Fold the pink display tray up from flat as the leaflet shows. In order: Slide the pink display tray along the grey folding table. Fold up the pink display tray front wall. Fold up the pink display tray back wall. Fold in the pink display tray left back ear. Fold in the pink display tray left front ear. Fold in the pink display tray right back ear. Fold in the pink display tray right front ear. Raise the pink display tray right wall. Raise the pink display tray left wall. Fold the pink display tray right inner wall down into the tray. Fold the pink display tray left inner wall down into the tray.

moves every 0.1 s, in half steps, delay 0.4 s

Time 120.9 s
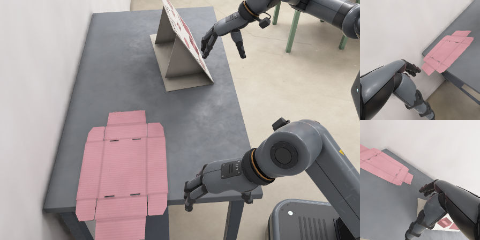C546 R530649461500600500401500514096t517487622i529606624m506607625r482607621e606634523 L515650337501600500599499484096t517513622i529394624m506393625r482393621e600644282

hold
E490503
E465510
E433518
E406525
E395528
E404526
E432519
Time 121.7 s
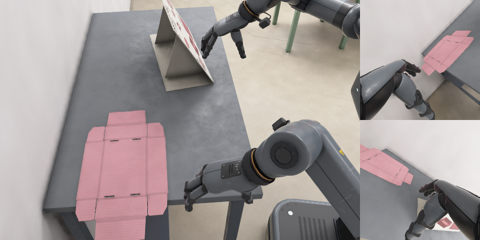C546 R530649461500600500401500514096t517487622i529606624m506607625r482607621e606634523 L515650337501600500599499484096t517513622i529394624m506393625r482393621e600644282

hold
hold
hold
hold
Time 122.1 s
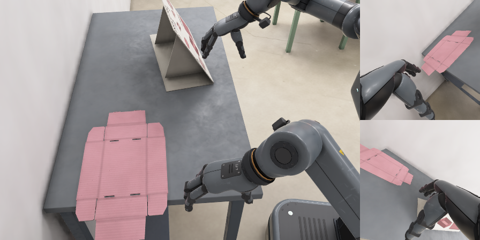C546 R530649461500600500401500514096t517487622i529606624m506607625r482607621e606634523 L515649337501600500599499484096t517513622i529394624m506393625r482393621e600644282

hold
hold
hold
Lm500502500
Lm500519499r501511502
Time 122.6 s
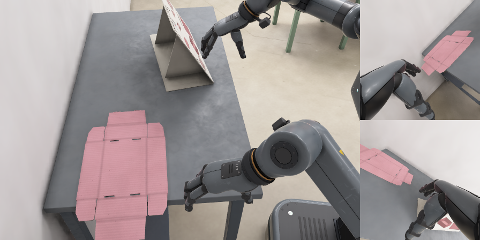C546 R530649461500600500401500514096t517487622i529606624m506607625r482607621e606634523 L515649337501600500599499484096t517513622i529394624m506393625r482393621e600644282

Lm500544486r504542495
Li500501500m500554464r505563468
Lm500540458r503550450
Lm500517470r501522458
hold
Lm500501494r500501493
Lt500498501i500502501m500500496r500500495
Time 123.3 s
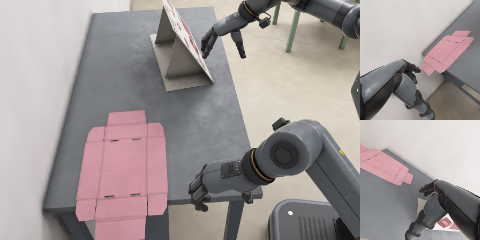C546 R530649461500600500401500514096t517487622i529606624m506607625r482607621e606634523 L515649337501600500599499484079t517513622i529395624m506439609r486439613e600644282

L478512518500502500500m500500497r500499496
L444532547500504500500
L424546566500504502500e431500531
L417552572500504502500e423524546
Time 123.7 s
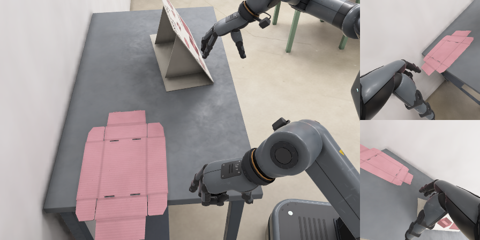C546 R530649461500600500401500514096t517487622i529606624m506607625r482607621e606634523 L515649337501600500599499484071t517513622i529395624m506456578r487461571e600644282

L417552572500504502500
L419548571500506502500
L419548571501506504500
L417550572501504504500
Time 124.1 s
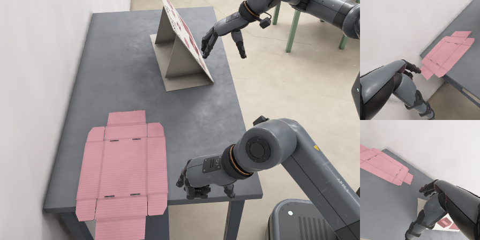C546 R530648461500600500401500514096t517487622i529606624m506607625r482607621e606634523 L505655345501600500598499482068t517511623i529397624m506456575r487460567e591643286

L419550571501504504500
L417552574501506504500
L417552572500506502500
L419550571500504502500
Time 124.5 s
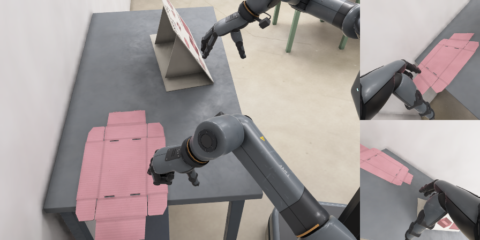C546 R530648461500600500401500514096t517487622i529606624m506607625r482607621e606634523 L487666361501600500598499479068t517511623i529397625m506456575r487460567e574649299

L421552571501504504500
L422556569501506504500
L439572554
L464596531
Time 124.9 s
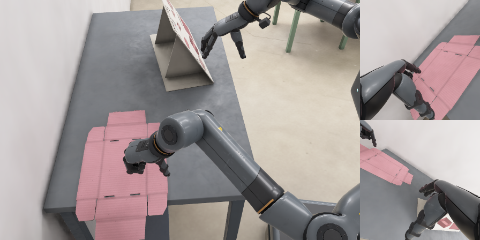C546 R530649461500600500401500514096t517487622i529606624m506607625r482607621e606634523 L468677376500600500597500475068t517511623i529397625m506456575r487460567e562652317

L486582512
L497538503
hold
hold
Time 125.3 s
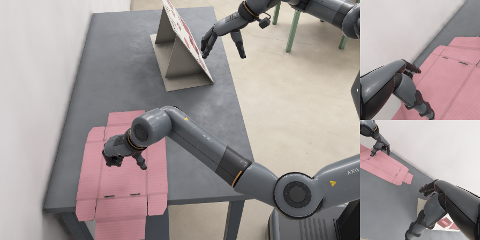C546 R530649462500600500401500514096t517487622i529606624m506607625r482607621e606634523 L452690390500600500596500471068t517511623i529397625m506456575r487460567e554651339

hold
L500508500
L500520500
L500528500
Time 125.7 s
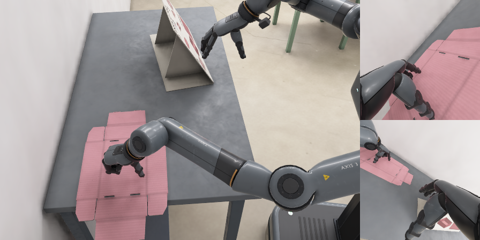C546 R530649461500600500401500514096t517487622i529606624m506607625r482607621e606634523 L450701392499600500596501472068t517511623i529397625m506456575r487460567e554654343

L500530500
L500526500
L502522500
L514524499500502500500
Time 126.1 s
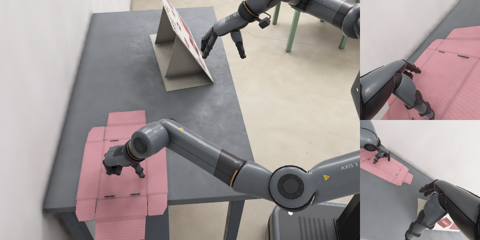C546 R530649461500600500401500514096t517487622i529606624m506607625r482607621e606634523 L450703392499600500596501472068t517511623i529397625m506456575r487460567e555655344

L533526500t501498501
L549530500
L560530500t504500500
L568532502500502502500
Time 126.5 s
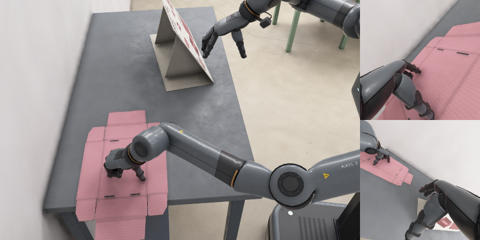C546 R531648461500600500401500514096t517487622i529606624m506607625r482607621e606634523 L450706392498600500596502472069t516512622i529397625m506456575r487460567e555656345

L575532502t505501500
L579532503502502500500
L585532504502502500500t506501500
L589534503500502500500
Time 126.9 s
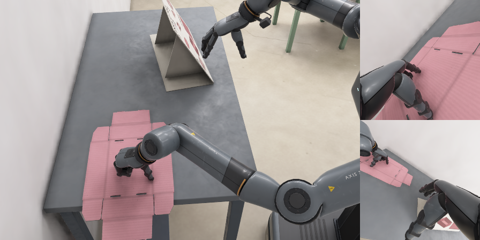C546 R530648462500600500401500514096t517487622i529606624m506607625r482607621e606634523 L459706393499600500596501471067t514510623i529396624m506456575r487460567e558661337

L592534504500504500500i500501500
L594534506t505500501
L594534504500502500500
L593534502500502500500t506499501
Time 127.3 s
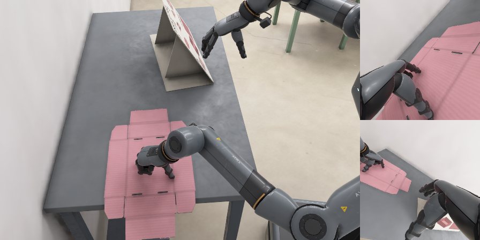C546 R530648462500600500401500514096t517487622i529606624m506607625r482607621e606634523 L475706394498600500595502468068t515511622i529397624m506456575r487460567e566667326

L592534504500502500500t506498501
L587532503500502502500t505497501
L585532504502502501500t505497501i500502501
L579532503502502500500i500503501
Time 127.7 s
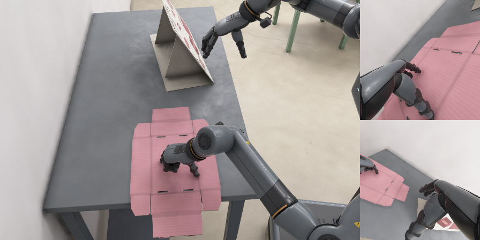C546 R531648461500600500401500514096t517487622i529606624m506607625r482607621e606634523 L494706396498600500594502466070t516512622i529397624m506456575r487460567e574672317

L573530503500502500500t505496501i500505501
L564530501t504498500
L556528501500500502500t504499500i500506501
L537528499t503502500i499507502
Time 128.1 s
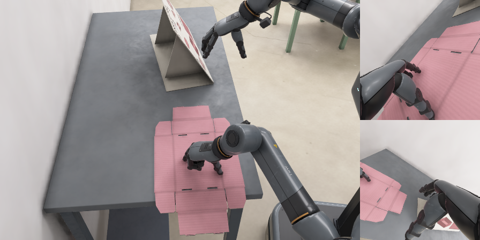C546 R530648461500600500401500514096t517487622i529606624m506607625r482607621e606634523 L512706397498600501593502464069t517512622i529396624m506456575r487460567e582676312

L512528499500496500500t502503499i499508502
L501526498i499509502
L501528496498496500500t503502499i499510502
Li499510502
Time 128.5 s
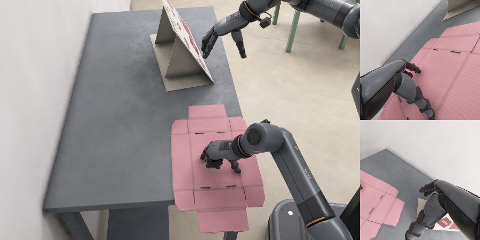C546 R530648461500600500401500514096t517487622i529606624m506607625r482607621e606634523 L525706398498600501593502462069t518512621i529397624m506456575r487460567e588678309

Li499511502
L498502499500500500500i499511502
L500496498500498498500i499512502
L503490497497496497500t501499501
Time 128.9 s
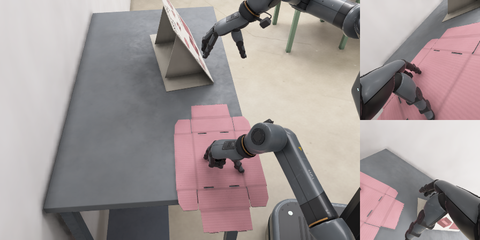C546 R530648462500600500401500514096t517487622i529606624m506607625r482607621e606634523 L526706398497600502593504464070t517515620i528400625m506456575r487460567e589679309

L509466496499496496500t498497502
L514436499504494499500t497496503i500495500
L529430499512488499500i501487498
L551440498522478499500i501487498
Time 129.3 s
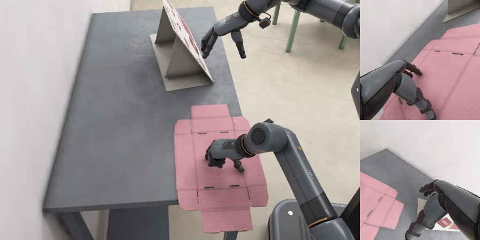C546 R530649461500600500401500514096t517487622i529606624m506607625r482607621e606634523 L525705398497600502593504464067t520515620i528408626m506456575r487460567e588679309

L547464497518478500500i501492498
L522486499508490500500
hold
L498502500500500498500
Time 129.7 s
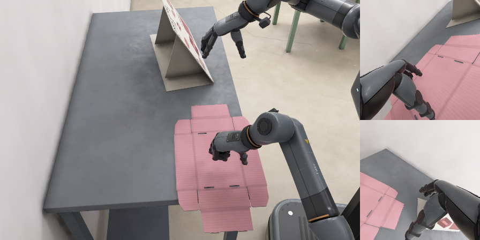C546 R530648461500600500401500514096t517487622i529606624m506607625r482607621e606634523 L529694398498600506595504469064t517511622i528405627m506456575r487460567e587678309

hold
hold
hold
B499500500
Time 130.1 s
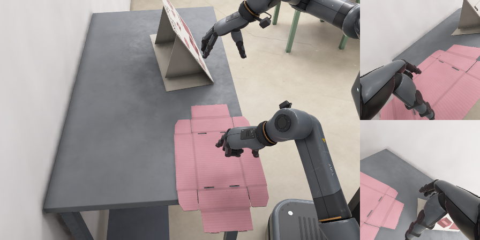C546 R530648461500600500401500514096t517487622i529606624m506607625r482607621e606634523 L535689398497599515598506479067t517511622i529399625m506456575r487460567e591681309

B497500501
B496500501
B495500502
B495500502
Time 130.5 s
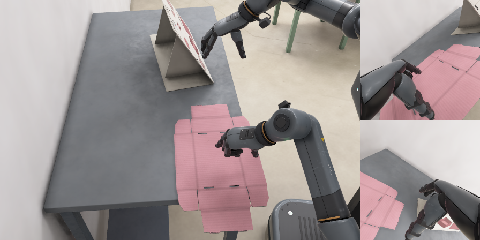C546 R530648461500600500401500514096t517487622i529606624m506607625r482607621e606634523 L535689398498599514598505479067t517511622i529399625m506456575r487460567e591681309

B494500502
B492500503
B491500503
B491500503
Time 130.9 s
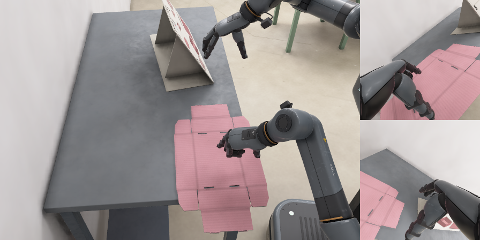C546 R531649461500600500401500514096t517487622i529606624m506607625r482607621e607634523 L537689397498599514598505479067t517511622i529399625m506456575r487460567e593681308

B491500503
B490500504
B490500504
B489500503
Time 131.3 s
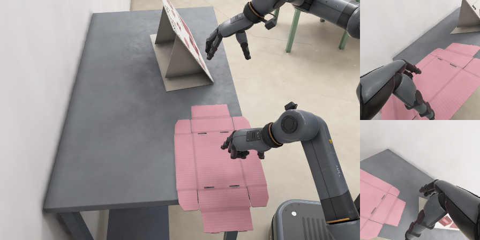C546 R534649460500600500401500513096t517487622i529606624m506607625r482607621e610634522 L540689396498599514598505480067t517511622i529399625m506456575r487460567e597681308

B489500503
B490500503
B490500503
B490500503
